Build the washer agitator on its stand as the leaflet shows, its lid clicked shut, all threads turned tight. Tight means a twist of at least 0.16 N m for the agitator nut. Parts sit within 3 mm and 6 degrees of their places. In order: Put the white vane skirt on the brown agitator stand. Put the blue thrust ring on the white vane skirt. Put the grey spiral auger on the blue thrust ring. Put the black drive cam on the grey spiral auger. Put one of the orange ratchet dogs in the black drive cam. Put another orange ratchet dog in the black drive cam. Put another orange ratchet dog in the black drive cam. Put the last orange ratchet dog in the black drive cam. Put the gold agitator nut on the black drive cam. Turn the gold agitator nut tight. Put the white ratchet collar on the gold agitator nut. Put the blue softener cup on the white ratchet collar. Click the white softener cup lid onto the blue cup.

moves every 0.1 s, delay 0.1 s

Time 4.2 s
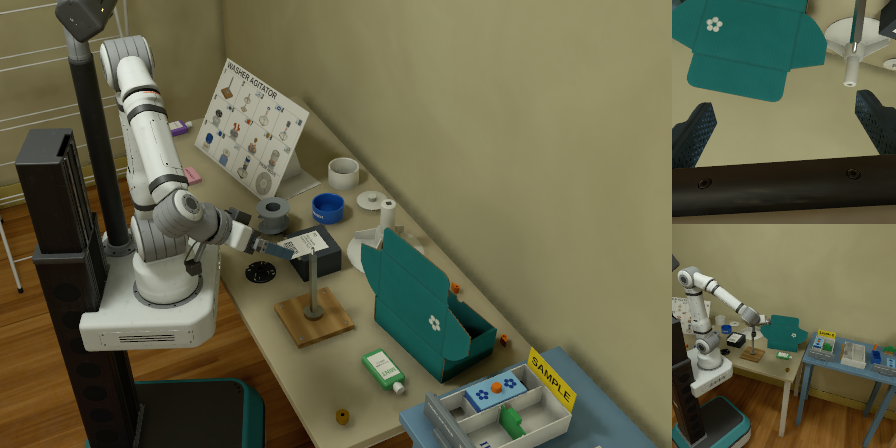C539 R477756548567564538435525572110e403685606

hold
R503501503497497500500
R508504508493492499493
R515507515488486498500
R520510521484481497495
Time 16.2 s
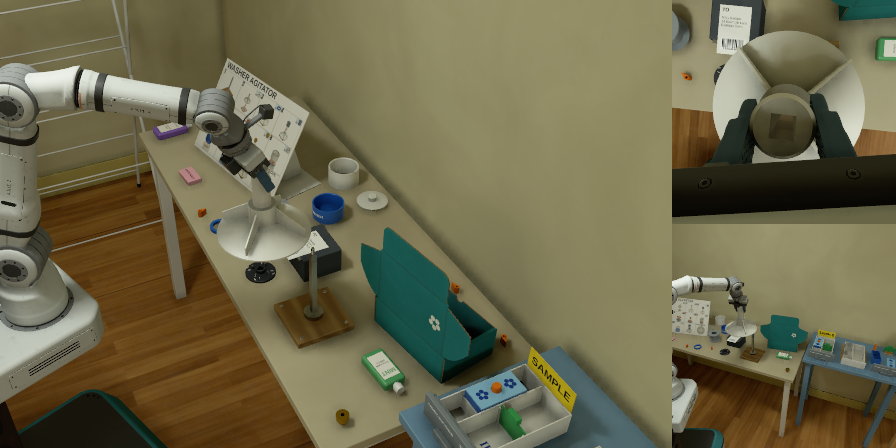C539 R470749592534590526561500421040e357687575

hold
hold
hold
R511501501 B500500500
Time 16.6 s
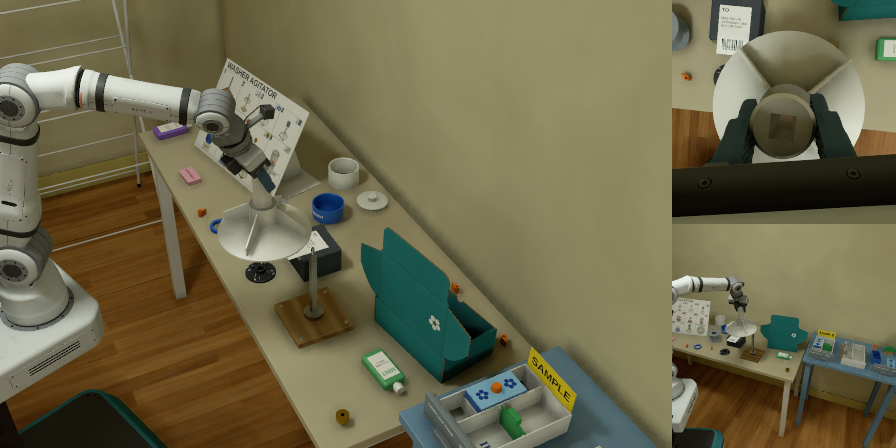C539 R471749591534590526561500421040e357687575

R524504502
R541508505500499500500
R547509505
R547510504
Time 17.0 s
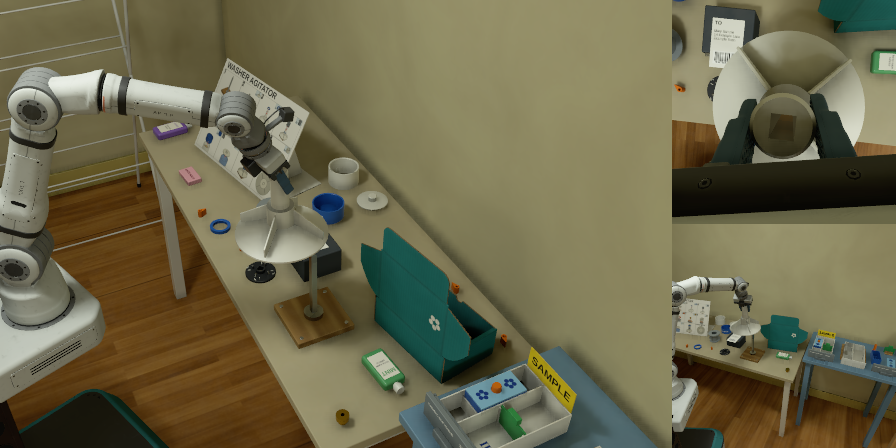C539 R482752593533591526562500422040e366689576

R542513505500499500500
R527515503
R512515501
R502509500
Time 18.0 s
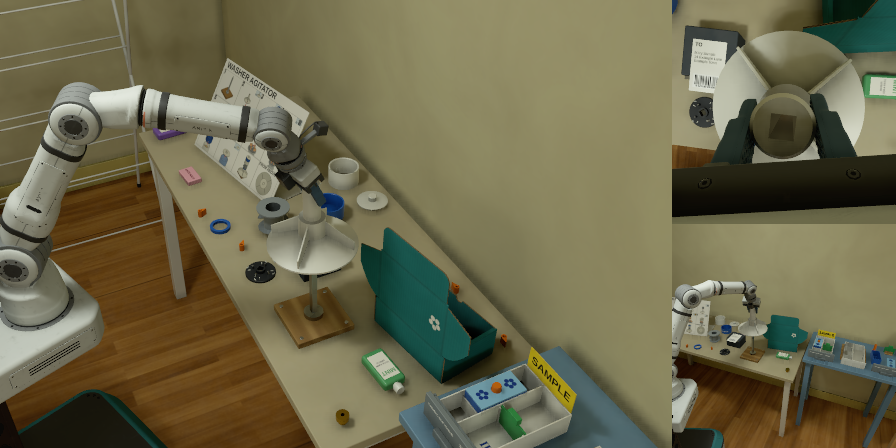C539 R497760594533591527563500422040e384697576

R498497500
hold
hold
R500498499
hold
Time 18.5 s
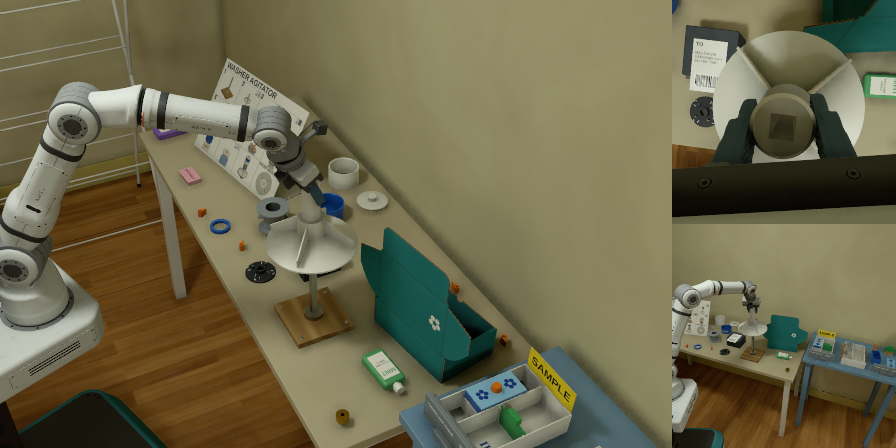C539 R497760594533591527563500422040e384697576

R500499499
R500502500
R500504500500501500500
R500504501
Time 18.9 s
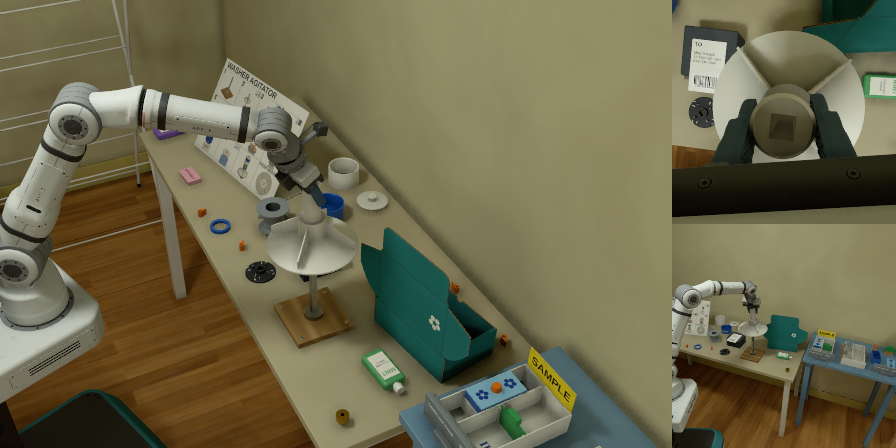C539 R497761594533590527563500422040e384697576

R500503501
R500504500
R500504499
R499504499
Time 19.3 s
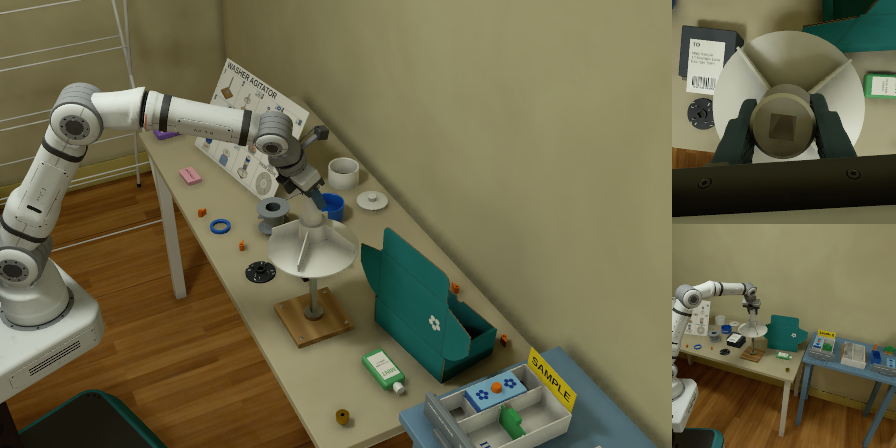C539 R497763594533591526562500422040e384697576

R499504500
R499505500
R500504500
R499504499
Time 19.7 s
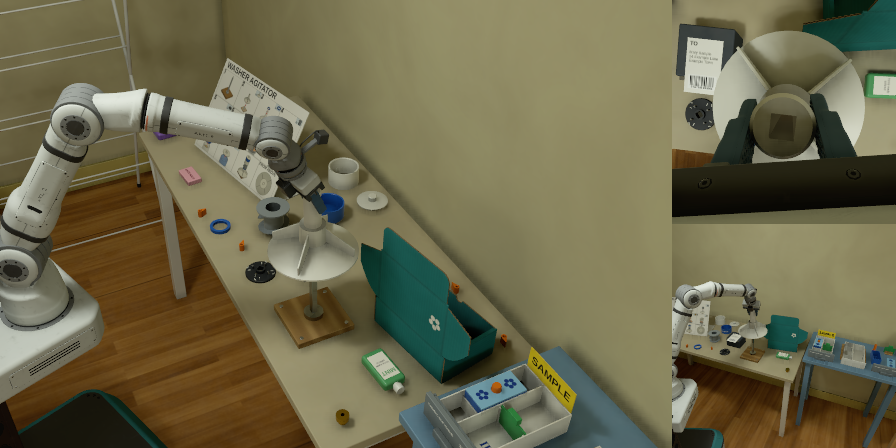C539 R497766594533591526562500422040e385698576

R499504499
R499504499
R500504500499501501500
R500504500
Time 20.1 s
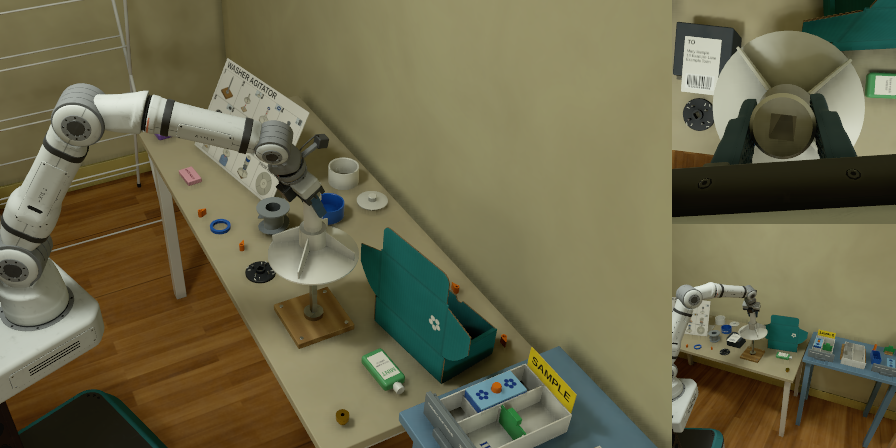C539 R497769594533591526562500421040e385698576

R499504500500500500500
R499503499
R499501499
hold
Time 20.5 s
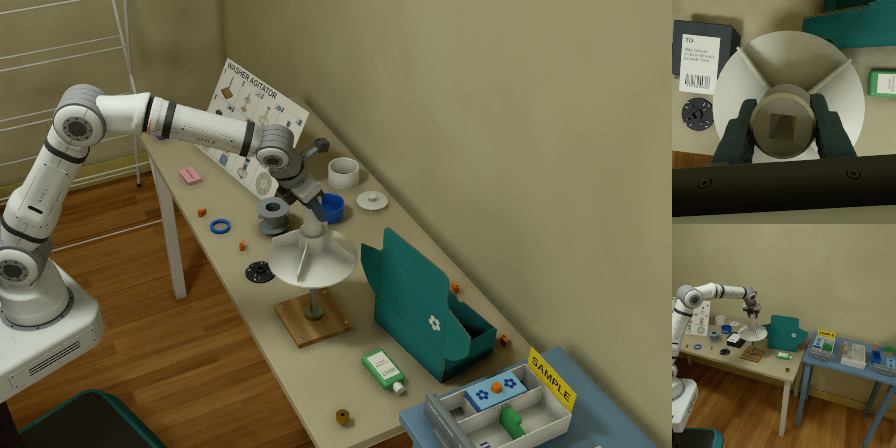C539 R497771594533591526562501421040e386698576

hold
hold
R500511499
R500524499
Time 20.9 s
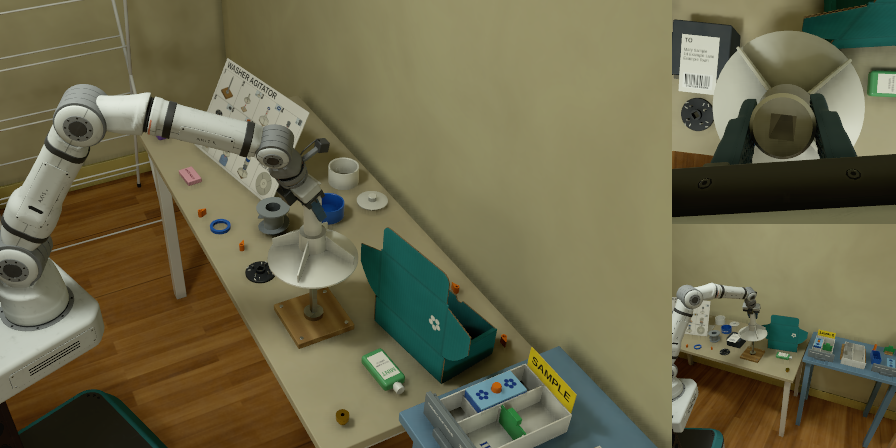C539 R497771594533591526562500421040e386698576

R500534499
R500535499
R499536499
R500537499
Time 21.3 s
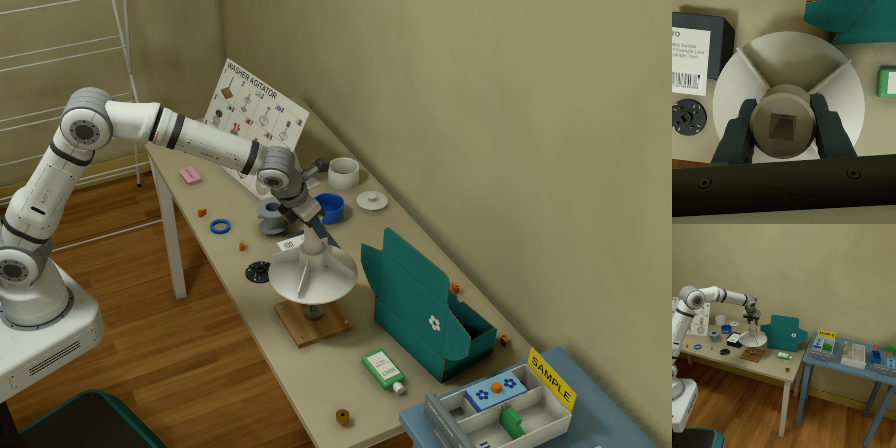C539 R497785594533591526562501421040e389700576

R500536499
R500536499
R500535499
R500534499
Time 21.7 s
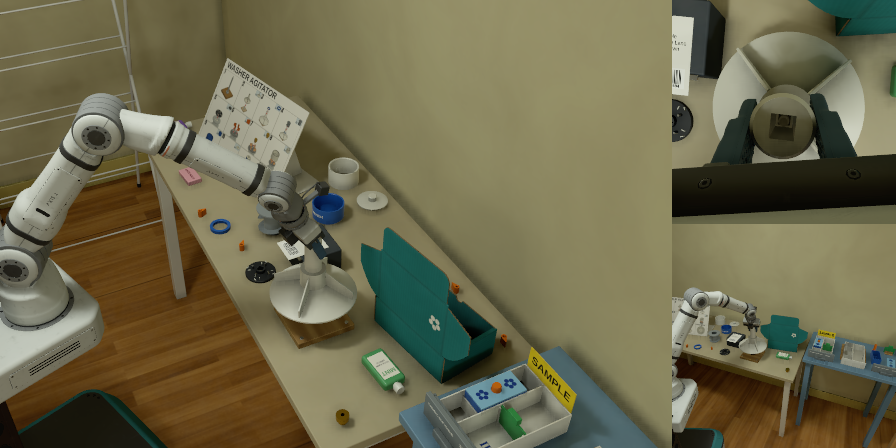C539 R497800594533591526562500421040e394703577

R501528499
R501520499
R501513499
R501510499
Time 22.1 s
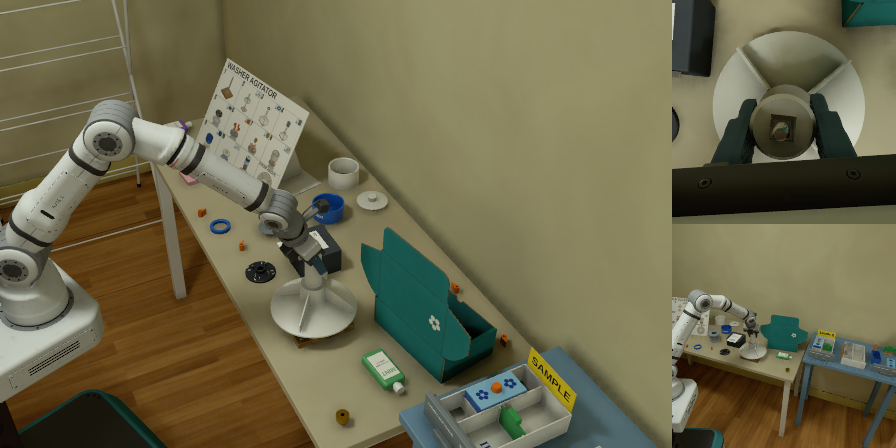C539 R497812595533591526562500421040e399707577

hold
R501500499
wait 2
R500498500
hold
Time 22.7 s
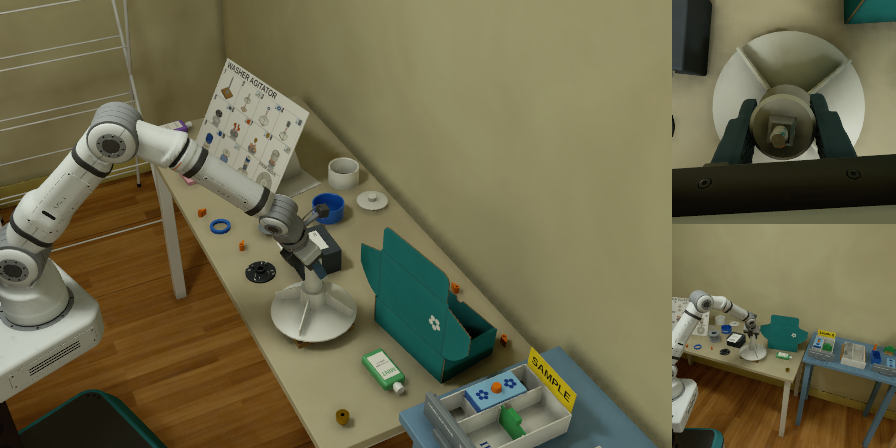C539 R497814595533591526562500421040e400708577

hold
hold
R499498500
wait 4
R500499500500500500520
hold
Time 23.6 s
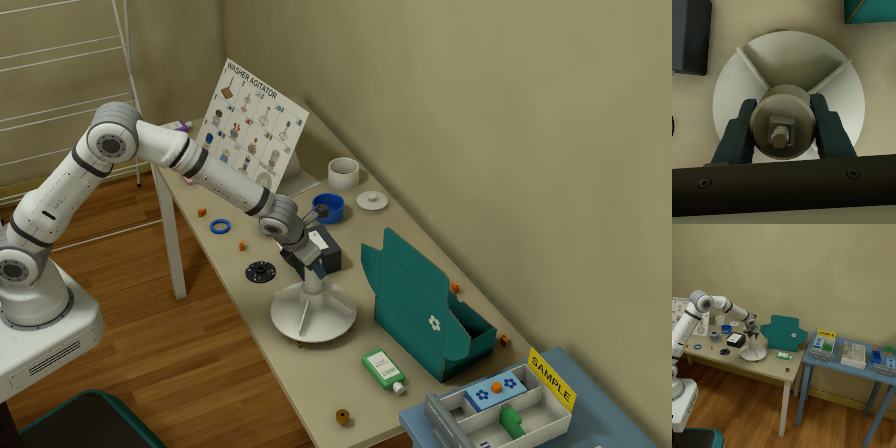C539 R497814595533591526562500421040e400708577

hold
hold
hold
hold
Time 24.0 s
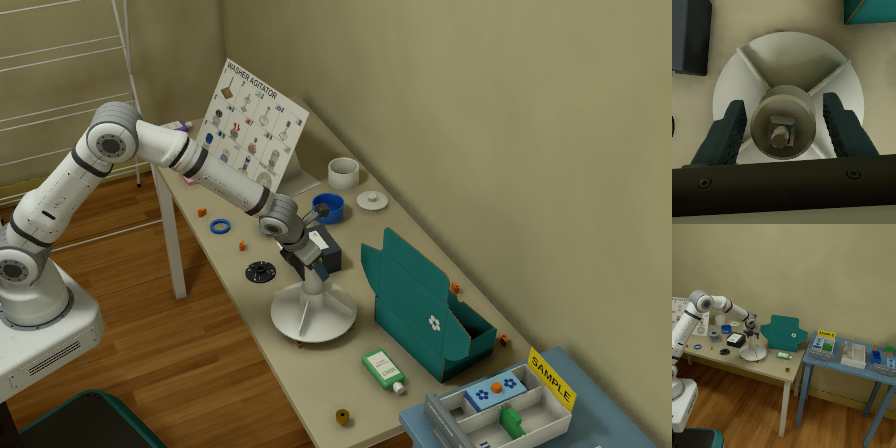C539 R497814595533591526562500421060e400708577

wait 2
R493489494
R485478489
R473469490
R465472500499500500500
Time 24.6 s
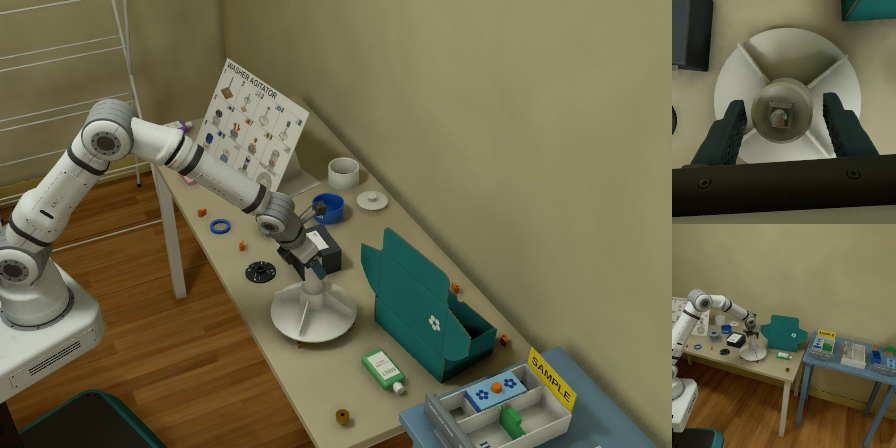C539 R493808592533591526562500421060e393702576

R461488521497499500500
R460507540496498500500
R459519549496498500500
R458520548497498499500
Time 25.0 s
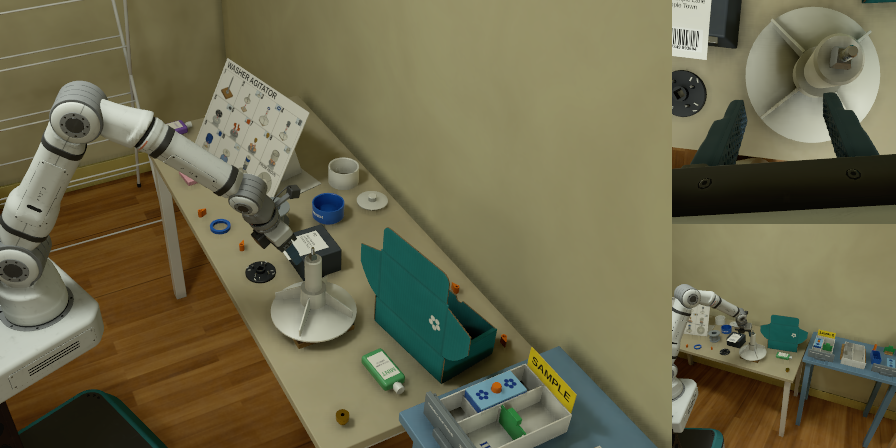C539 R480804599533591523563497422060e383697579

R456519546497497498500
R455520545498497498503
R455521546499497499500
R456521546500497499506
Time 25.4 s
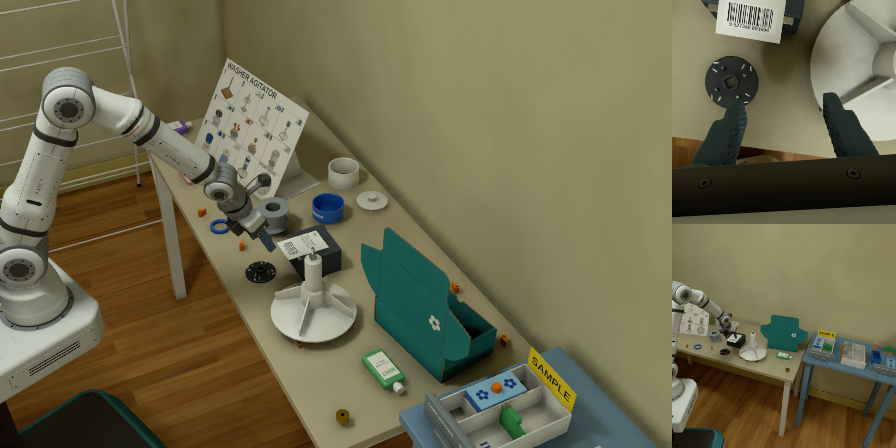C539 R462813619535592520565492425060e376694587

R458522548501497499500
R459523549502496499504
R460523550503496499500
R461523551504496500505
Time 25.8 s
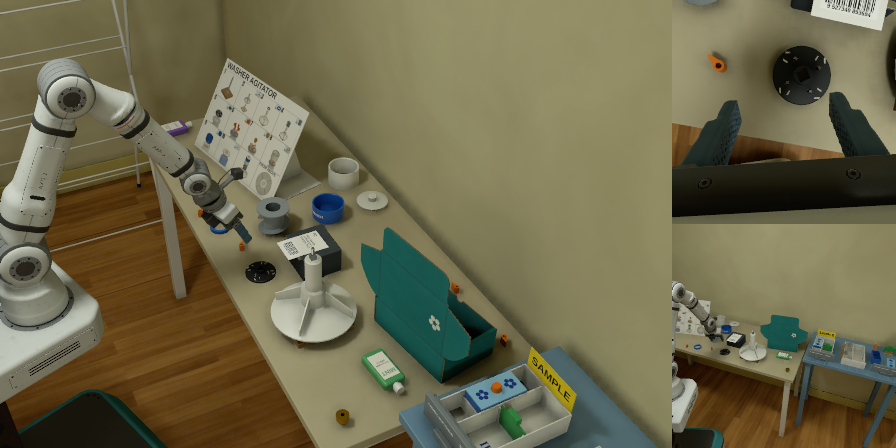C539 R443823641536591523569491428070e373695599

R462523552504496501500
R463522552505495501504
R465519547505496501500
R469516540504496502500
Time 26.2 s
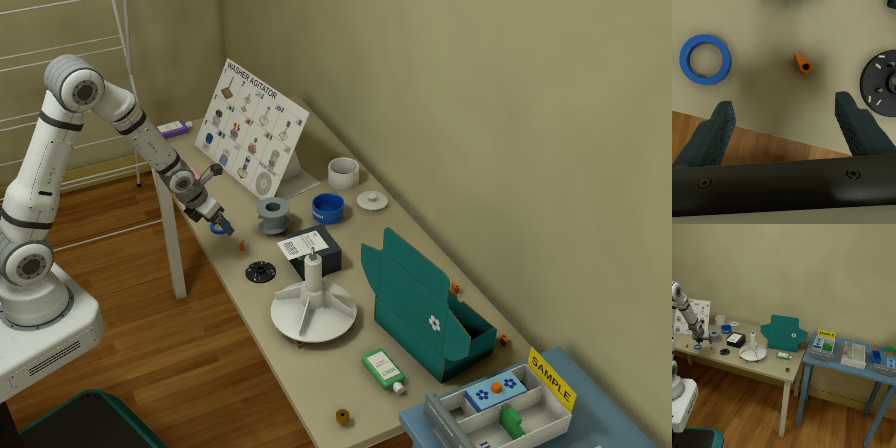C539 R430831658534589529572495431079e373698609

R476512530503497502500
R482509521503498501500
R490504511
R496501503
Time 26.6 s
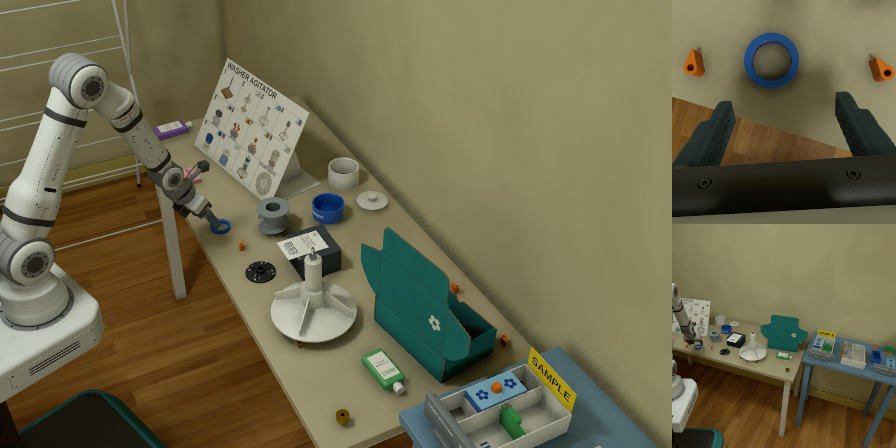C539 R419837672531588535575500434079e372702618

hold
R500500500
R501500501
R505504506504500497500
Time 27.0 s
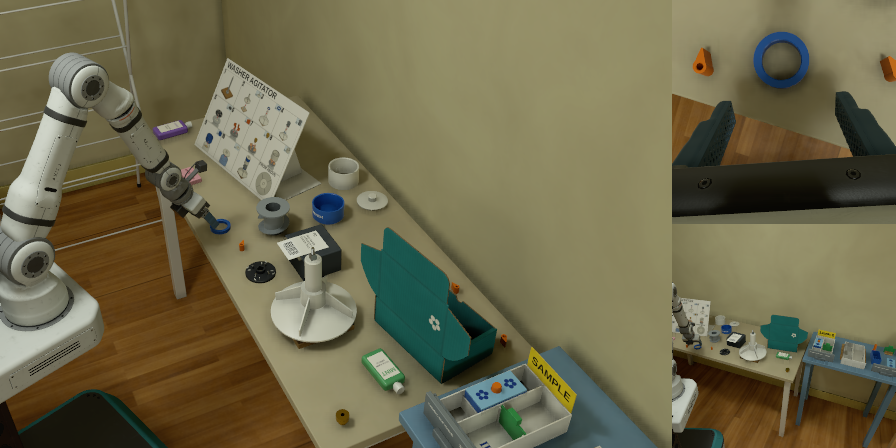C539 R418837672531588536575500434079e372702618

R510510512508500493500
R514517517511500490500
R517520521513500489500
R516521519511500491500
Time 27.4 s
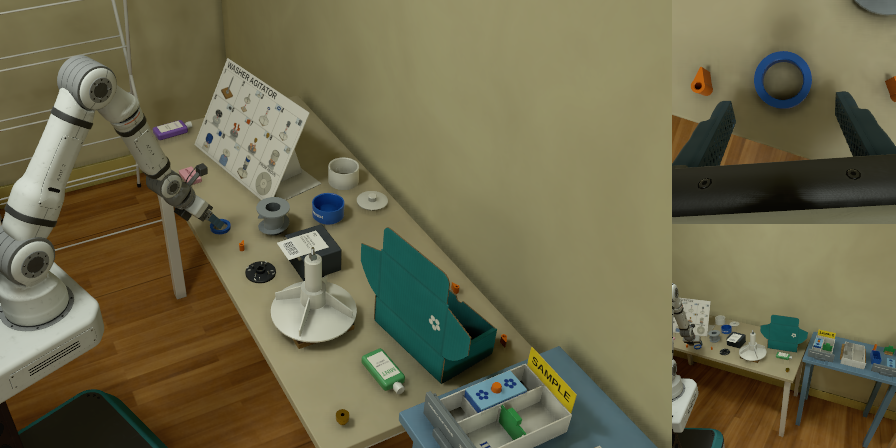C539 R423842677539580545575500434079e378709625

R513521514507500495500
R508517509
R505512505
R502506503
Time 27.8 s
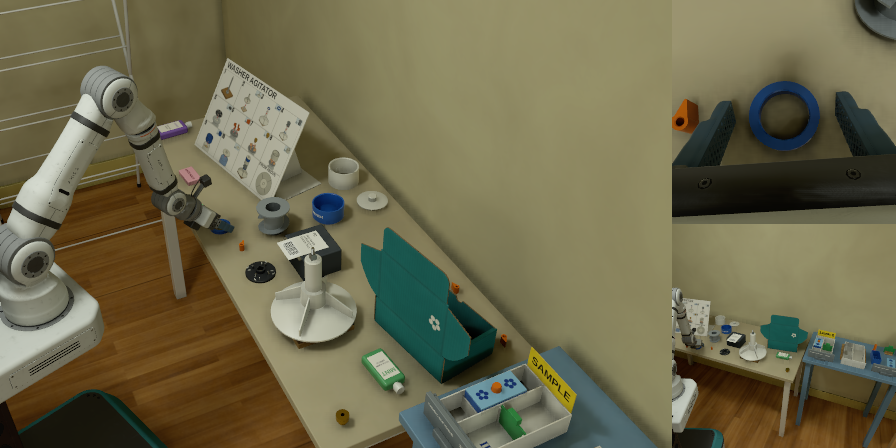C539 R427850682544573552575501434079e383716631

hold
hold
R500499500500500499468
hold
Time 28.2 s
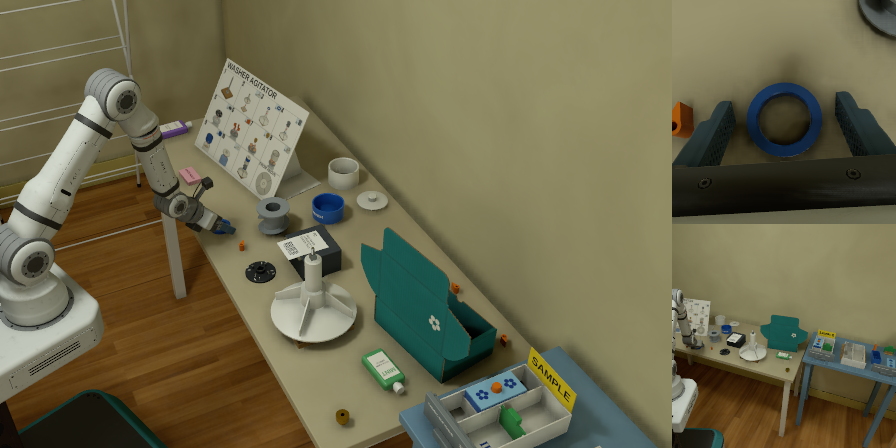C539 R428851683544573552575500434079e384718632

hold
hold
hold
hold
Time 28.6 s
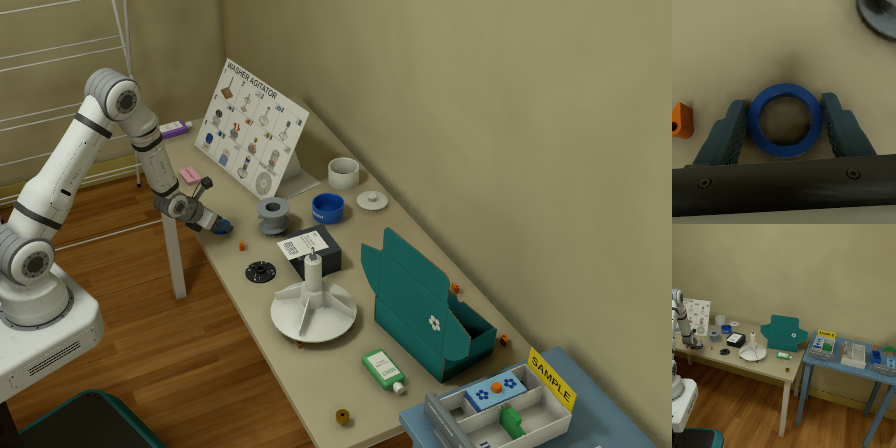C539 R428851683545573552575500434058e384718632

hold
hold
R498486498
R499471494
R508458482500503500500
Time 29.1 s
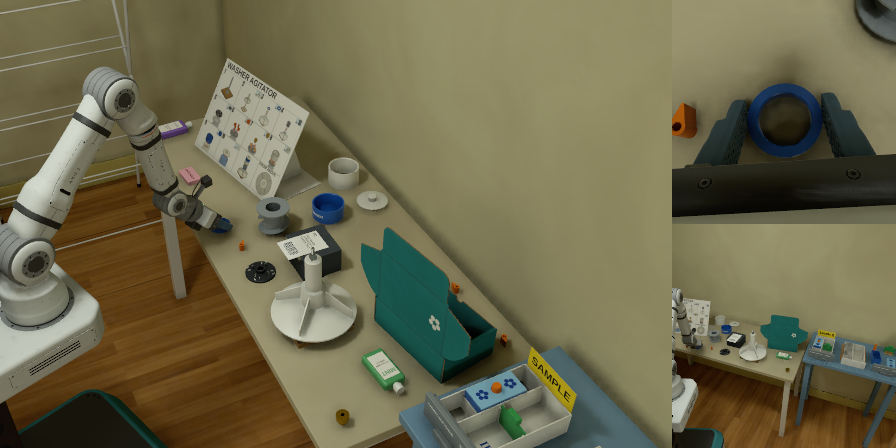C539 R427848683545573552575500434057e383717631

R520456470500507501500
R530459458500511501500
R535464452500513500500
R536467449500513500500
